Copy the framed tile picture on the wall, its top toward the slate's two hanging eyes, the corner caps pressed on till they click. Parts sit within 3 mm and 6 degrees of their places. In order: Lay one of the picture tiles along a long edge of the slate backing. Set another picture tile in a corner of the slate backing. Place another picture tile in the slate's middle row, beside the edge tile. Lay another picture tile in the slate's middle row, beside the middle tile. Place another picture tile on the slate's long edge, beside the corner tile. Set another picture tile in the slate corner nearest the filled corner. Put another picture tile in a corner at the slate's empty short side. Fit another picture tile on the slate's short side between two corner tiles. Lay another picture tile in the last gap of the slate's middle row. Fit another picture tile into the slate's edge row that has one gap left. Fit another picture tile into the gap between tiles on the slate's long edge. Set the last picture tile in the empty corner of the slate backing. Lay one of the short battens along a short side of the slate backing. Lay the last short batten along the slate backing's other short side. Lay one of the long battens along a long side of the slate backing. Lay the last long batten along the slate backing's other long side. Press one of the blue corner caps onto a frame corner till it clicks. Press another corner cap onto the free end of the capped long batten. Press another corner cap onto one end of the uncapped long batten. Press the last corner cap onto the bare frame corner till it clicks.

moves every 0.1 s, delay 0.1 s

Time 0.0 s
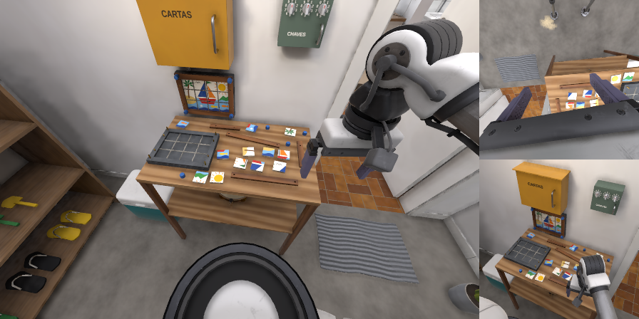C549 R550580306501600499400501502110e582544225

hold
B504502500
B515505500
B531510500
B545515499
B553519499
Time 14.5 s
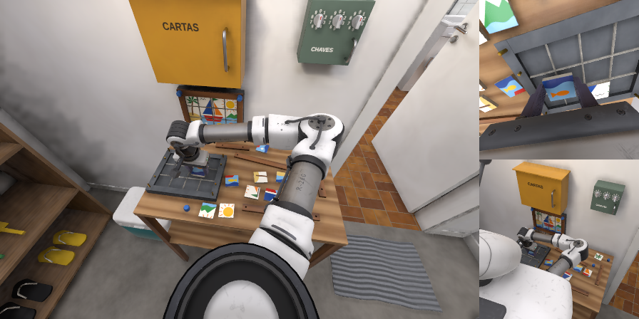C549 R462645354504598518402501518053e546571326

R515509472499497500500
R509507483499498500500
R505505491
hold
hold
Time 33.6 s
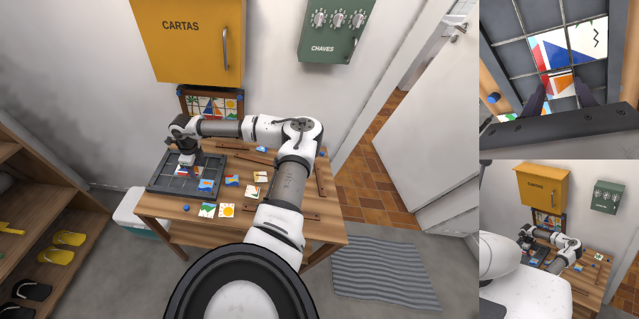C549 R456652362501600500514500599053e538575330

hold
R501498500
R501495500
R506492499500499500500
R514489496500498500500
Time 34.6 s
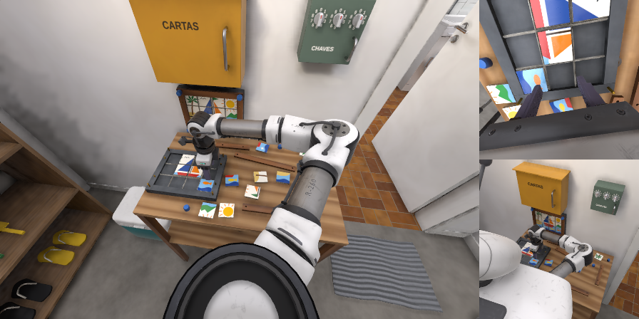C549 R474647358500600501505499600066e552571322

R543505490499494500500
R533507493499495500500
R523508495
R514507497500498500500
R507504498
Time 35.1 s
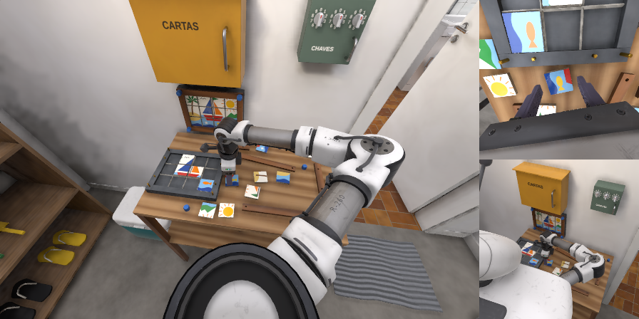C549 R492650354500600500496500600066e567571309

hold
hold
hold
R501506501500500499500
R501511501
R501514501500500499500
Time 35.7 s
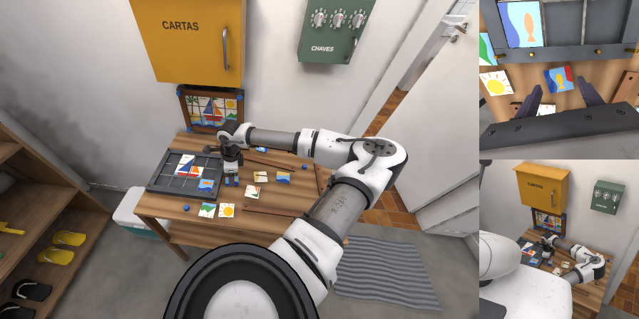C549 R493652354500600500495500600066e568572308

R500513500
R500510500
R500506500
R500503500
hold
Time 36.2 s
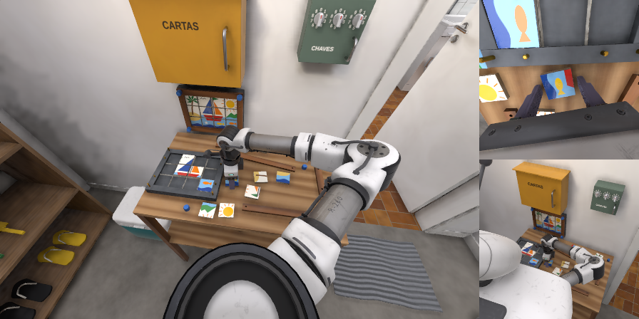C549 R493657354501600500495500600066e568574309

hold
hold
R500500500500500500460
R500500500500500500460
R500500500500500500460
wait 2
R500500500500500500460
R500500500500500500490
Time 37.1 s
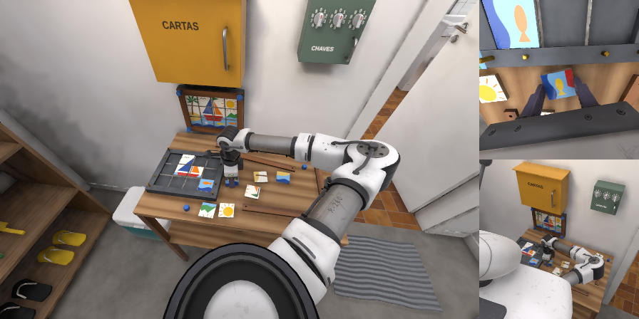C549 R493657354501600500495500600053e568575309

R500500500500500500490
R500498500500500500490
R500494500
R500488500
R499483500
R493480499500501500500
R484479497500502500500e493494507
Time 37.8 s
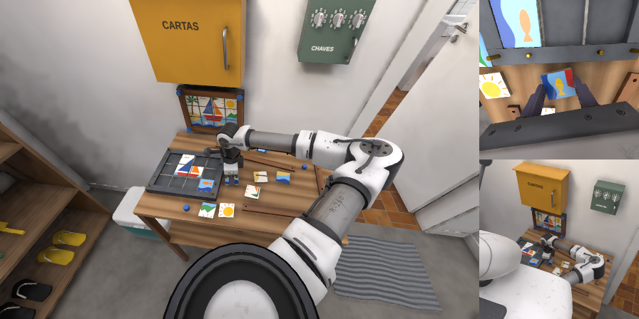C549 R493653354501600500495500600053e568572309

R471482495500504500500
R457487493500506500500
R448492491500507500500
R444496490500507500500
R448501491500507500500
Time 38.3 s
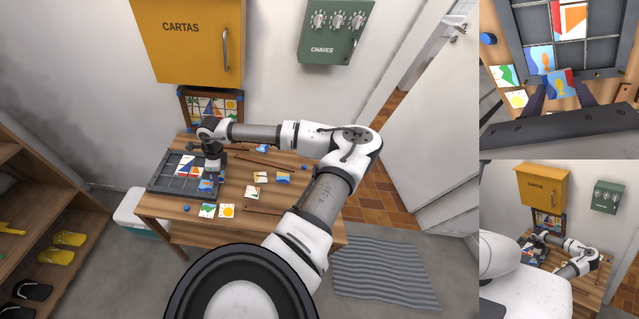C549 R476646352501600500503500600053e558570317

R454505493500506500500
R464507494500505500500
R475507496500504501500
R486506498
R494504499
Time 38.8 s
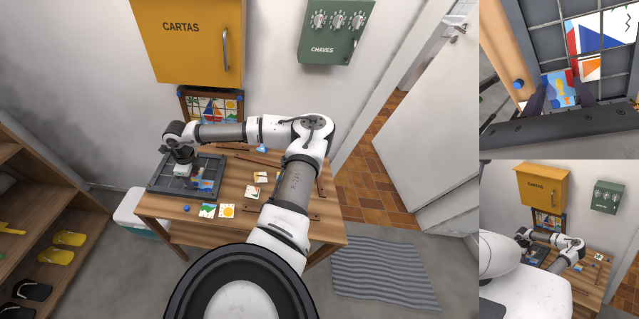C549 R455648348502600500513500599053e542572328

R498501499500500500500
R499500500
hold
hold
hold
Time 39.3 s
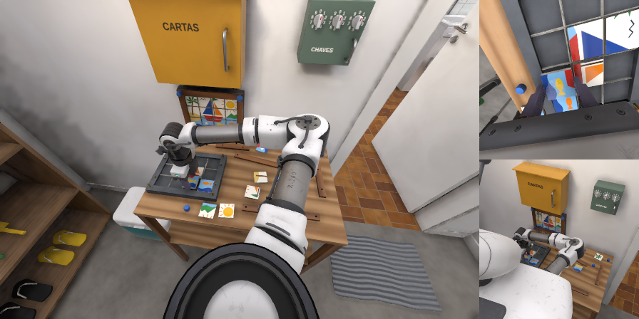C549 R454649348501600500514500599053e540573329

R501502500501500500500
R501504501501500499500
R500506501501500499500
R500506501
R500506500501500500500
R500504500
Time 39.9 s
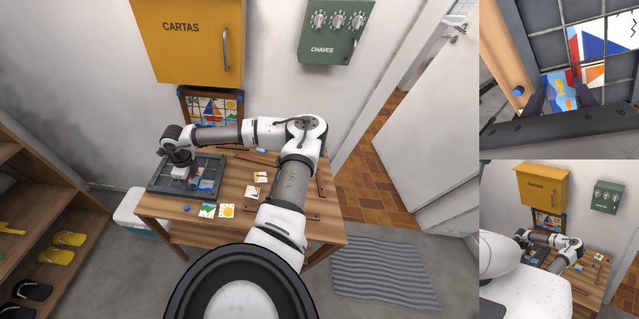C549 R454651348502600501514498599053e540574329

R500503500
hold
hold
hold
R500500500500500500513
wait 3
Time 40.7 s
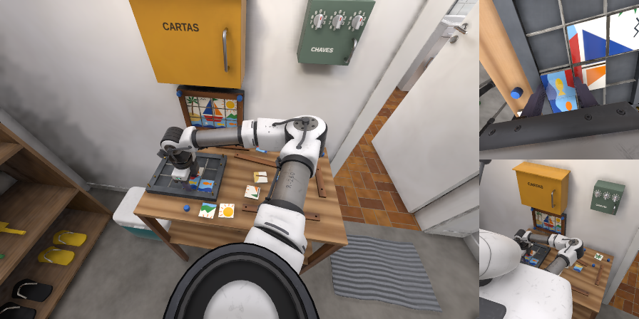C549 R454652348502600502514498599053e540574330

hold
hold
R500499499
R500497499
R503494491
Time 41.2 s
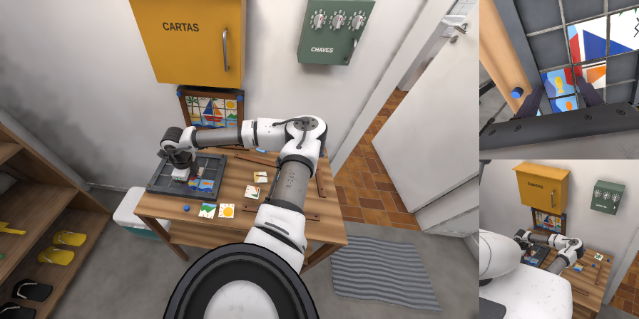C549 R454652348502600502514498599066e540574330

R508493478500499500500
R516494461499498500500
R523497446499498500500e529498484
R530499443499498500500
R534500449499497500500
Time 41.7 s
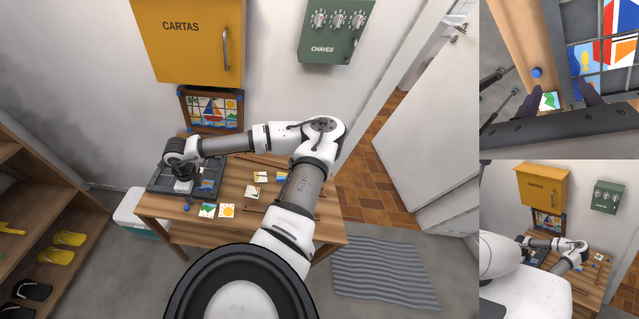C549 R461649331501600502512498599066e547571325

R536500465499497500500
R538501481499497501500
R537501495
R534502505499498500500
R527503509499498500500
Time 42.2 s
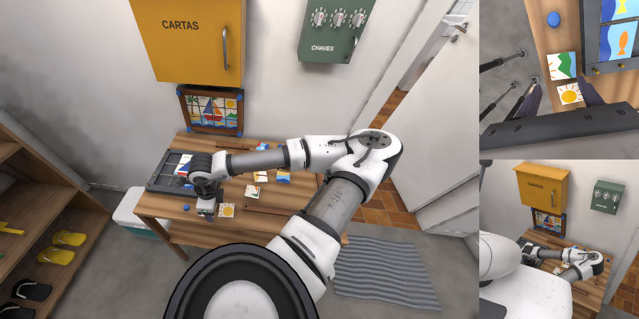C549 R478648318500600501508499600066e566569310

R519504509
R511504506
R505503503
R502501501500499500500
hold
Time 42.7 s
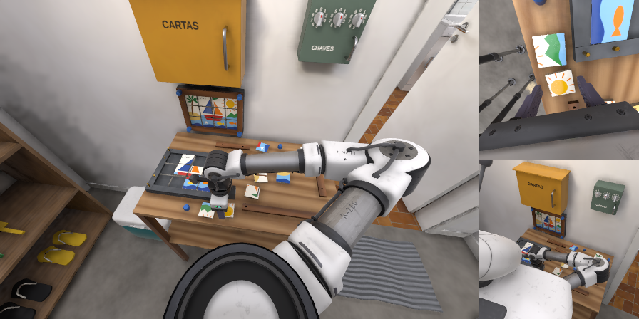C549 R486650322500600500506500600066e572568303

hold
hold
R500505500500500499500
R500510501
R500513501500500499500
R500512501
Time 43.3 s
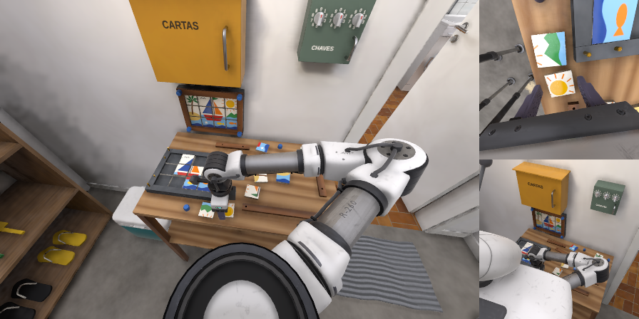C549 R487652322501600500505500600066e572569303

R500509501
R500506500
R500503500
hold
hold
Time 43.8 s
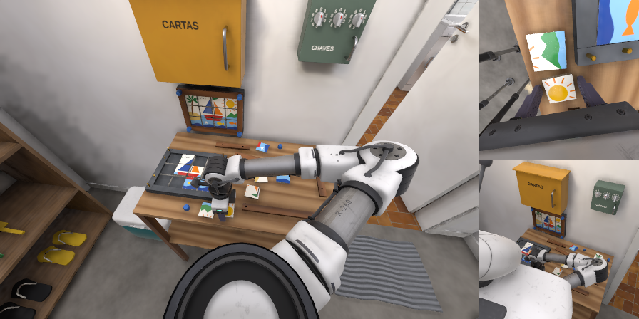C549 R487656322501600500505500600066e571571304

hold
R500500500500500500460
R500500500500500500460
R500500500500500500460
hold
R500500500500500500460
R500500500500500500490
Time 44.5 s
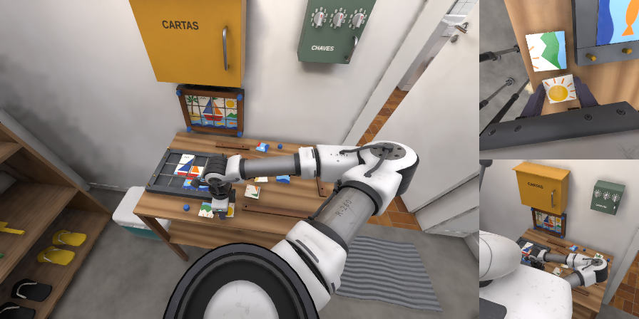C549 R487656322501600500505500600053e571571304

R500497501500500500490
R499492504500500500490
R497484511
R494477520
R492473529
R491474535
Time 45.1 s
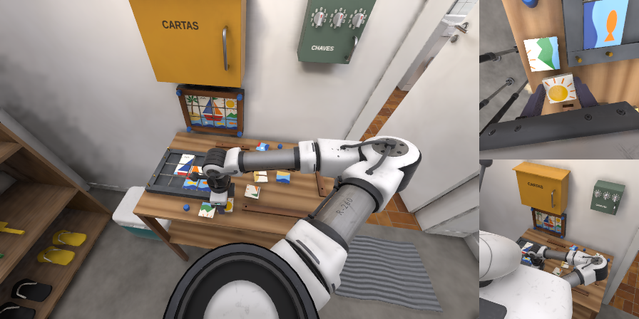C549 R485650326501600500505500600053e570568306

R490477539501506501500
R490481540501515501500
R490486540501527500500
R489492540500539500500e482501518
R489496539500548500500
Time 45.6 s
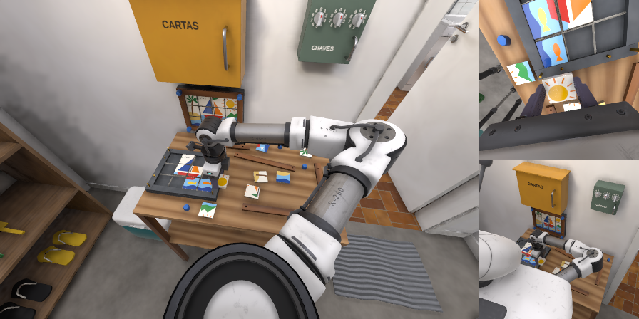C549 R481640346501600500525500597053e563564312

R490500540500553500500
R490504539501554500500
R490506539501553500500
R491508535501549500500
R492510531500543500500
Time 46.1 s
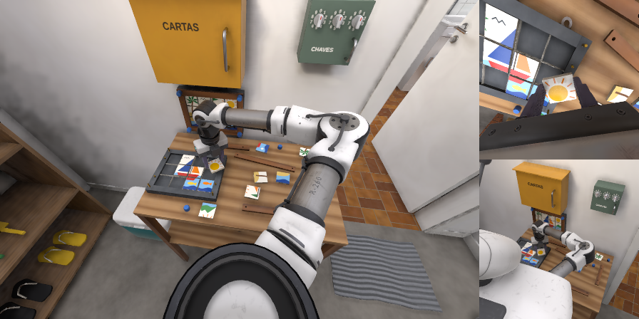C549 R475641366501600500591499540053e552566321

R494511524500533500500
R496511517500523500500
R498510510501514500500
R499509504501507500500
R500505502
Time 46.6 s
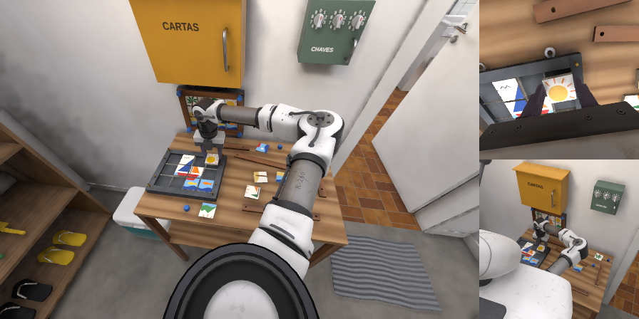C549 R473647377501600500599499488053e545569326

R500502500
R500500500
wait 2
R500502499
R500505499499500500500
R500508499
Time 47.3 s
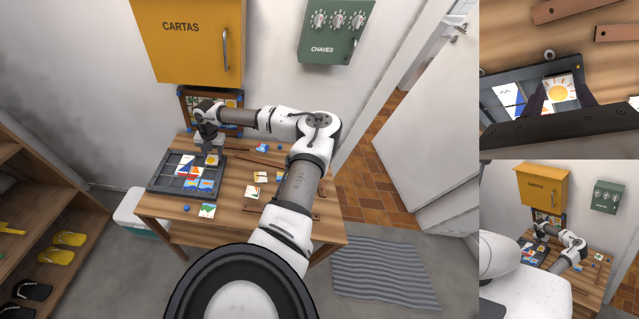C549 R473648377501600500599499486053e545569327

R500508499
R499507499
R499506499
R500504500
R500502500
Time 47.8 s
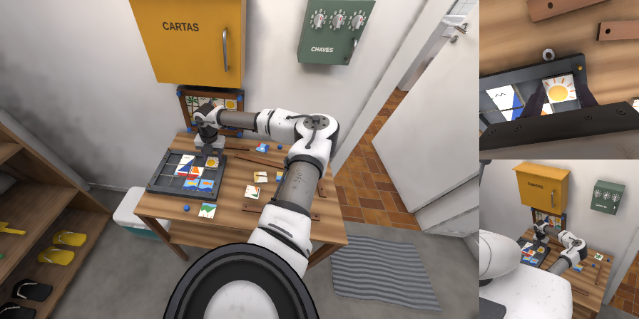C549 R472652377501600499599499486053e544571327

hold
hold
R500500500500500500513
hold
hold
hold
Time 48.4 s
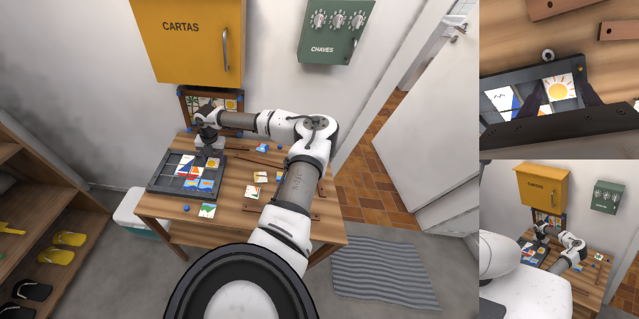C549 R472653377501600499599499486066e544572327

hold
R500497500
R501493500
R504489499500498500500
R510488497500494500500
R524491494500486500500e521497487
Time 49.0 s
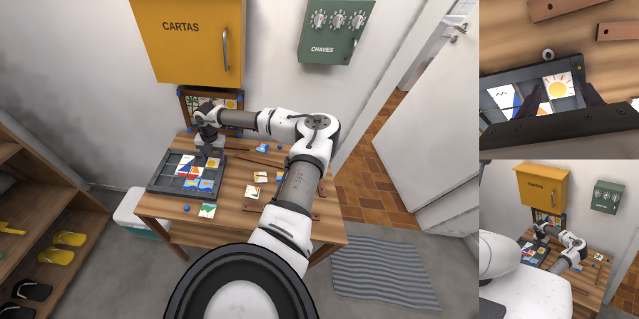C549 R473650377501600499599499487066e545570327

R539494491500478500500
R552497487500471500500
R558499485501466500500
R562500484501464500500
R562500484500464500500
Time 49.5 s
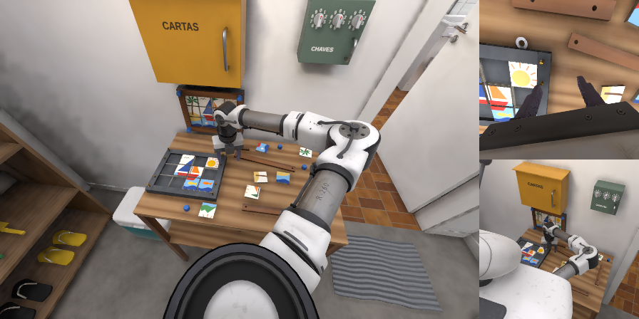C549 R493647372501600500596499527066e561568315

R562500484500464500500
R561501484500463500500
R561501485500464500500
R559501486500465499500
R553503487500469499500
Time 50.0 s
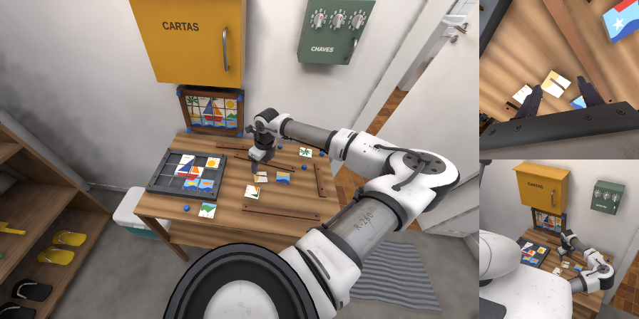C549 R525647363500600501561500579066e579567293

R544506489500474499500
R532508492499481500500
R521508495499488500500
R510505497500493500500
R504502499
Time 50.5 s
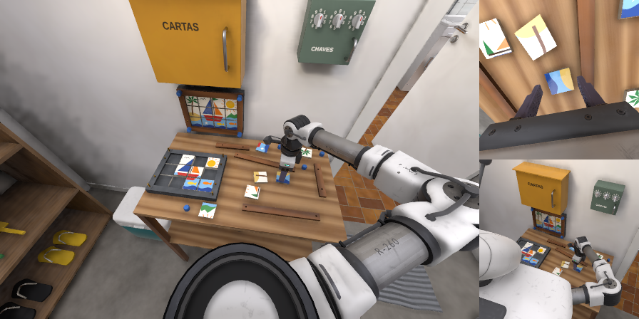C549 R545650358500600500524501597066e585569280

hold
R500501500
hold
R500500500
R500500500
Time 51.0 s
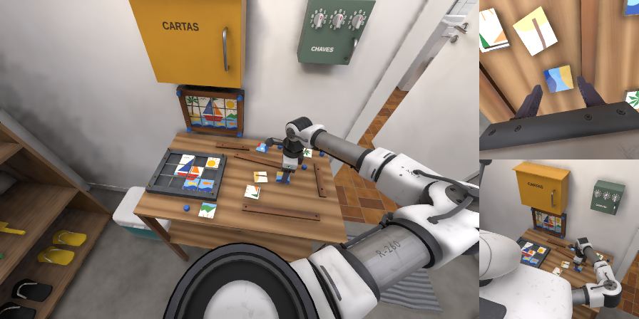C549 R546651358500600500522500598066e585569279

R500505500500500499500
R500511500
R500514500500500499500
R501513500
R500511500
R500507500
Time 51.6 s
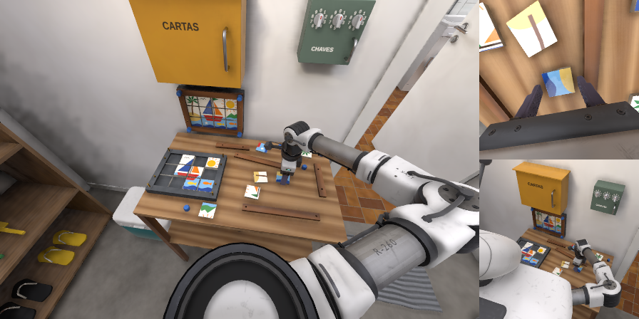C549 R546655358501600500522500598066e585571280

R500503500
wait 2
R500500500500500500460
R500500500500500500460
R500500500500500500460
hold
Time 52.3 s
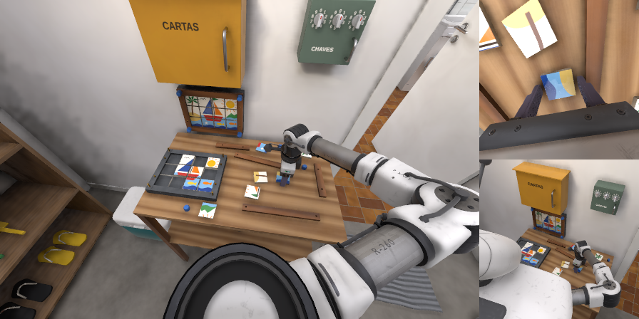C549 R546657358501600500522500598066e585572281

R500500500500500500460
R500500500500500500490
R500499500500500500490
R499496500500500500490
R497492500
R487486499
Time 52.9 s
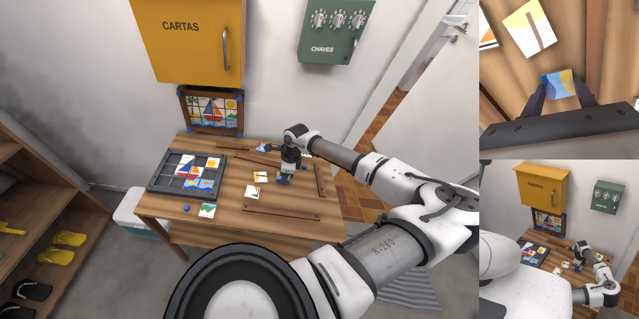C549 R546657358501600500522500598053e585572280

R473482498499499500500
R454480498
R440481498500498500500
R431485496e482496534
R429490496500499500500
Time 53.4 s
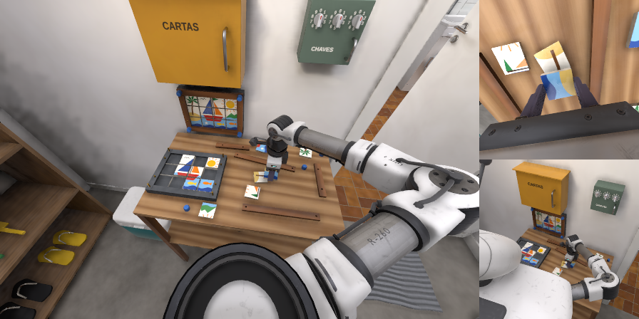C549 R532649357501600500521500598053e582567287

R428495496499499500500
R428499496
R428499496500498501500
R428500496
R428500496
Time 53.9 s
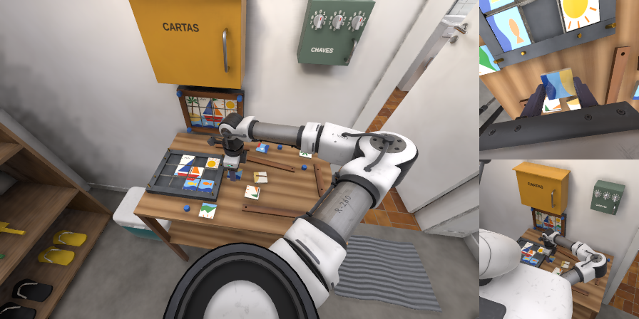C549 R493646355502600499518500598053e567567309

R428500497500499500500
R429499497500498500500
R429499496
R430500496500499501500e444508527
R432500496500499501500e441511523
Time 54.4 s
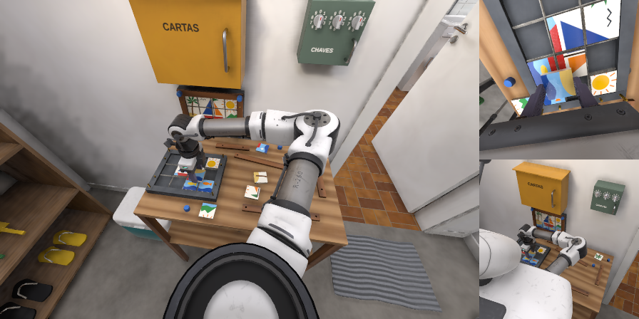C549 R456646353502600500516500599053e540569329

R440503497e446508517
R450505497500499500500e453508512
R465507498e466507507
R477507499
R488506500
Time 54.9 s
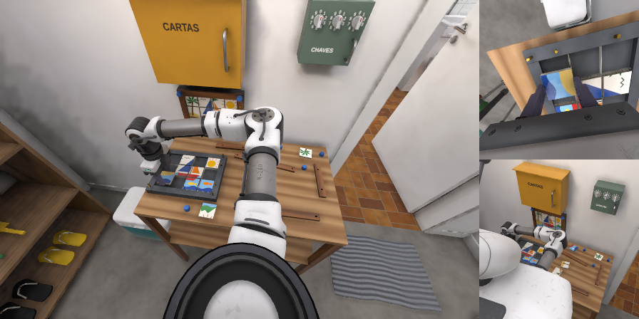C549 R428648352502600499514500599053e515573337

R495502500
hold
R500500500
hold
hold
R500501501501500501500
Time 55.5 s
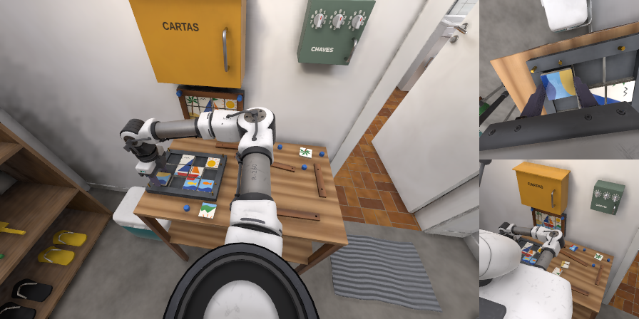C549 R425649352502600499514500599053e512574338

R500503502
R501505502
R500506502
R500506501
R500504500
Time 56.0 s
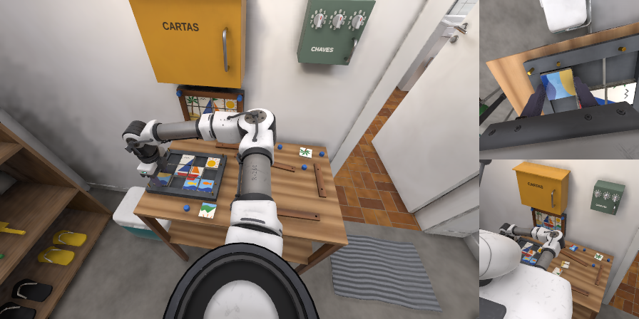C549 R425651352501600500514500599053e512575338

R501503500
hold
R500501500
hold
hold
R500500500500500500513
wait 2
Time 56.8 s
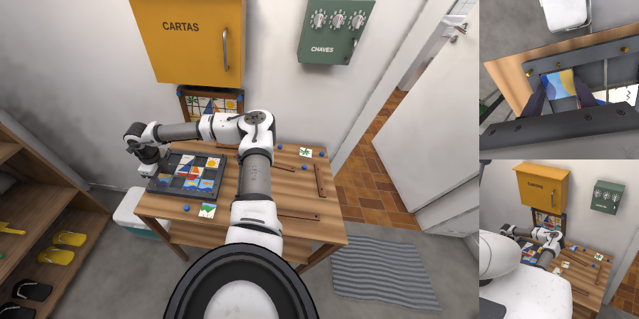C549 R425653352501600500514500599053e512576338

hold
hold
R501497499500499500500
R502493498500497500500
R510490494500491500500
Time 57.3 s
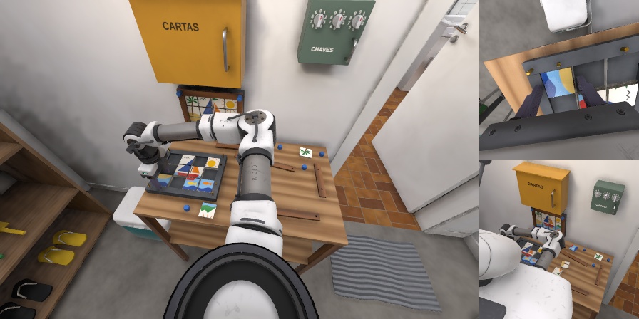C549 R425652352501600500514500599066e512576338

R520488488500482500500
R534490479500469500500
R544494471500459500500
R551498467500453500500
R553500466500450500500
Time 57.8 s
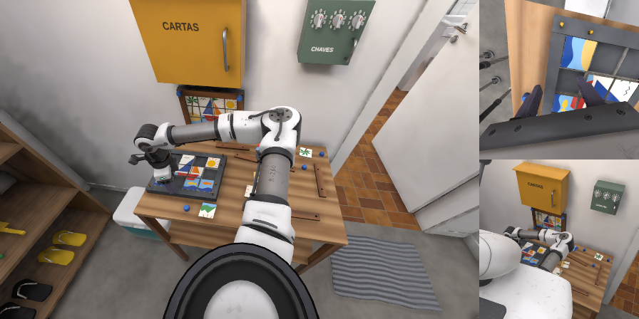C549 R437647344501600501474500596066e526571335

R553501466500450500500
R551502466500452499500
R546504470500457499500
R539507475499464499500
R528509482499474500500
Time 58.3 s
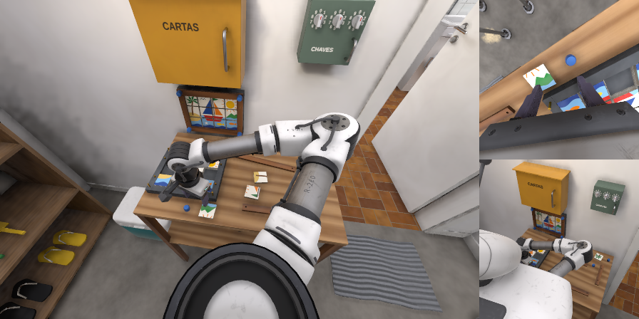C549 R463648328500600501411499545066e551568323

R518508488499483500500
R510505494500491499500
R504503498500496499500
R501501500
hold
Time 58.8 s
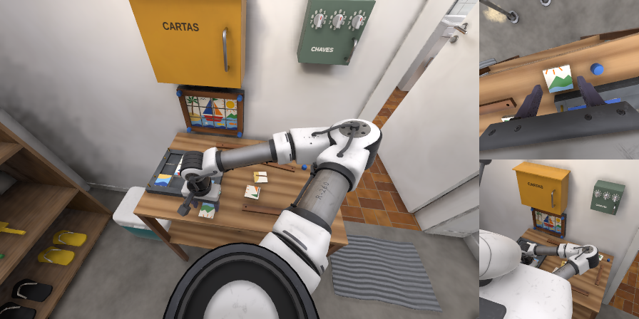C549 R472651322500600501401500517066e559567317

hold
R500505500
R501510499500500499500
R501513499
R500512500
R499509500
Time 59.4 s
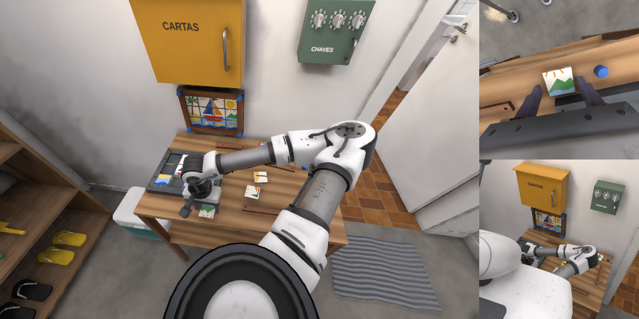C549 R472655322501600500402501517066e558569317

R500506500
R500503500
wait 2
R500500500500500500460
R500500500500500500460
R500500500500500500460
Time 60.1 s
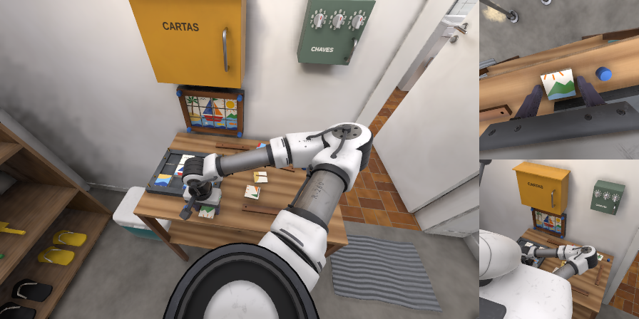C549 R472657322501600500401501517066e558570318

R500500500500500500460
R500500500500500500490
R500500500500500500490
R500499500500501500490
R500496500500504500500
R500492499500508500500
